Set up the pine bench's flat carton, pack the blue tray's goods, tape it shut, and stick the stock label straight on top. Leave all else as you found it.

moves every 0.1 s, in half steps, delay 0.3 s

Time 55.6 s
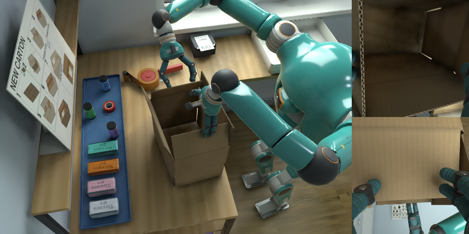C554 R500711439526569432594498535077t500452645i512545647m488546647e534677532 L514704406479594526470469590126t500575645i512424645m488421644e574662337

R499528502503502493500t500502501 L494566519467500490500i500503502m500509504
R493490525 L496544509478500495500m500509503
R485454546 L498526504490500498500m500509503
R481422553500500500500t500501500 L500512500496500498500i500501500m500509503
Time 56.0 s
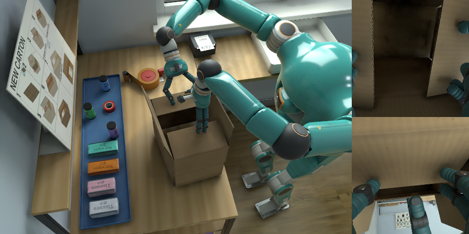C554 R502722432528571435594492532076t500452645i512545647m488546647e532679529 L511720415487599504468492594126t500575645i512425647m488422645e564664355

R484414547499498502500t500500499 Lt500499500i500500499m500509503
R490444528 L500508500i500499499
R496480509
Rt500499500
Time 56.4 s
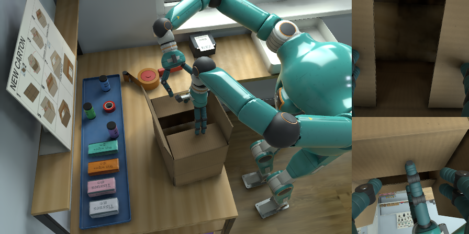C554 R499713440528571435594491532075t500453646i512545647m488546647e534677532 L511724415489599496468500595126t500576645i512427648m488425646e563665358

hold
R498500499501498503500t500505500i500496500m500496500 Lt500498501m500509503
R491496496502490512500t500512500i500488500m500488500
R482492490503482523500t500512500
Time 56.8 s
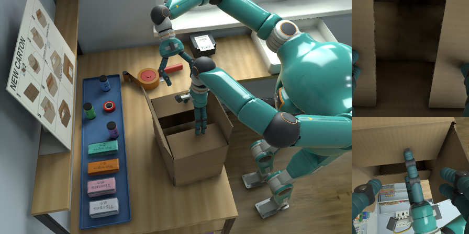C554 R498705444529571435594492533076t500453645i512545647m488546647e535675532 L511724415489599496468500595126t500576645i512426647m488425646e563665358

R479492489505480528500t500511500i500488500m500488500 Lt500498501
R478492490505478528500t500504500i500497500m500497500 Lm500509503
R478492490505478528500t500513497i500490498m500490498
R478492490503478528500t500503499i500497499m500497499
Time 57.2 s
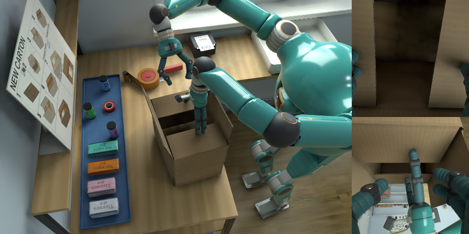C554 R495704442525576440590504543052t500465645i512534647m488535647e533674529 L511724415489599496468500595126t500576645i512426647m488426646e563665358

R480492491503478528500t500512498i500489498m500490498
R481492489504478530500t500496502i500502501m500501501e496486483 Lt500498501m500508503
R481490489504478530500e496486483
R480492491505478528500e496488483 Lm500507503
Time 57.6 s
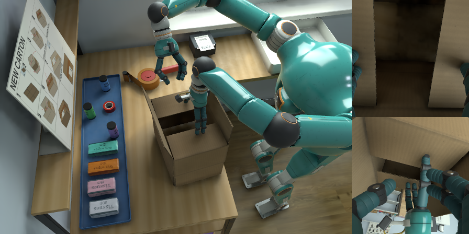C554 R491703441519582445581519556039t500472644i512528646m488529646e531673525 L511724415489599497468500595126t500575645i512426647m488427647e563665358

R478494490503480528500
R478492490503480528500t500499500 Lm500506503
R481492489505478528500 Lt500498501
R481492489505478528500 Lm500505502
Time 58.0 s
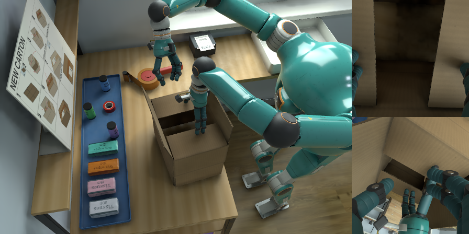C554 R486701438508587451563534570043t500469646i512530647m488529647e530670520 L511724415489599497468500595126t500575645i512426647m488428647e563665358

R480492491502478529500
R480492491502478529500 Lt500498501m500504501
R480492491505478528500
R481494489505478528500
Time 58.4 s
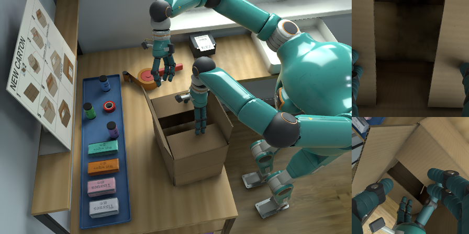C554 R481699436496589454541543580044t500469646i512530647m488529647e529669518 L511724415489599497468500595126t500575646i512426647m488428648e563665358

R481494489503478528500 Lm500503501
R480494491503478528500
R480494491503480528500 Lm500502500
R480492491503480528500
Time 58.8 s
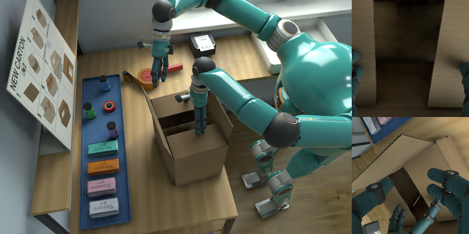C554 R477697434485588455517547587044t500469646i512530647m488529647e529668517 L511724416489599497468499595126t500575646i512426647m488428648e563665358

R480492491505478528500
R480494491504478530500
R480494491503478528500 Lt500499501m500502501
R479494493503478528500 Lt500499500
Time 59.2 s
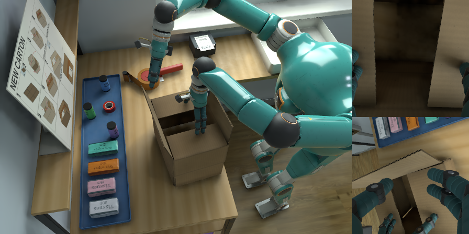C554 R473696432475586455496546589044t500469646i512530647m488529647e529668517 L511724416489599497468499595126t500575646i512426647m488427647e563665358

R480494491503478528500e502500505 Lm500501501
R480494491502478529500e503500508 Lm500501500
R480492491504478530500
R480494491505478528500 Lt500500501m500501500
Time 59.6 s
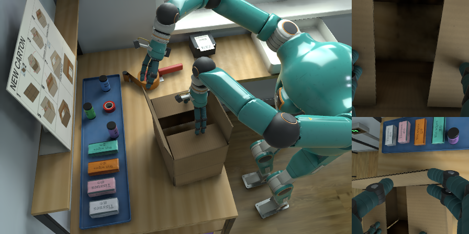C554 R468694430464580452469538587044t500469646i512530647m488529647e529669517 L511724416489599497468499595126t500574646i512426647m488427647e563665358

R480492491503478528500 Lt500500501
R481496489503478528500
R478506486503478528500 Lt500500499m500500501
R478520480503480528500 Lt500500499
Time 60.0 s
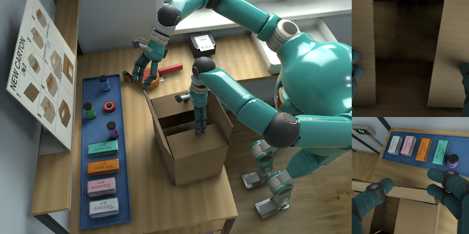C554 R464692428456574449450528582044t500469646i512530647m488529647e529669518 L511724416489599497468499595126t500575646i512426647m488427647e563665358

R493546475501488518500
R515566476501496507500
R552558496
R581538520e530494557
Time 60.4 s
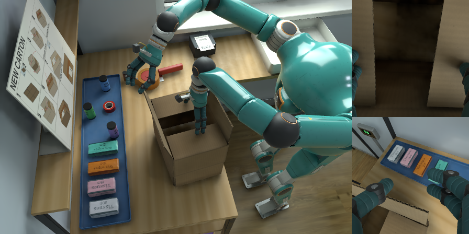C554 R460696424450565443434514574044t500469646i512530647m488529647e528674519 L511724416489599497468499595126t500575645i512426647m488426647e563665358

R592548534 Lm500500499
R582558531501498498500
R548548519
R513528506
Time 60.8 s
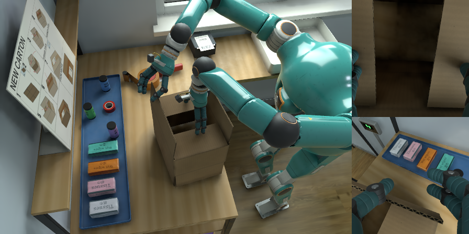C554 R475705426449564442433513573043t500469645i512530647m488529647e533674528 L511724416489599497468500595126t500575645i512426647m488427647e563665358

hold
Lt500501500
hold
R501508503504500500500 L502498496
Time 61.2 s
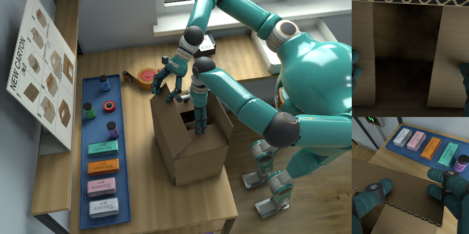C554 R481710428450564442433514573044t500468645i512530647m488529647e535675532 L511724416489599497468500595126t500575645i512426647m488426646e563665358

R513518506515494500500 L507466494m500500501
R523526508527488499500t500501500 L514432493
R517524505531488494500 L515426496t500499500
R507522503531490485500 L512438497
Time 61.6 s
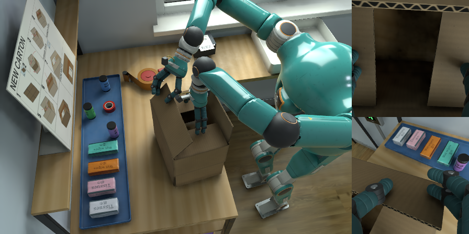C554 R482712429452567444431511572044t500468646i512530647m488529647e535675532 L511722415489599496468500595126t500576645i512426647m488426646e564664358

R499522502530490480500 L509450495
R495520502529490478500 L506452496
R496518500530490476500 L506454496
R497520501530490476500 L510456498
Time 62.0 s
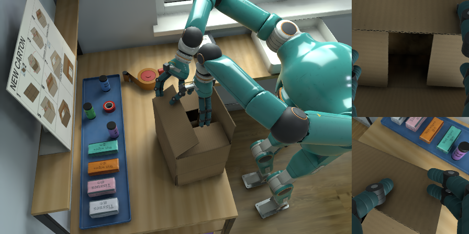C554 R485715429460579454427503568044t500469645i512530647m488529647e533674528 L514709414489599496468500595126t500575645i512426647m488426647e566659358

R494522499531490479500 L520452500
R492526499531492485500 L534452502e525466493
R490532498527494494500 L560460507498500506500e533462479
R488536497519498502500t500502500 L580476511494500513500e537464470
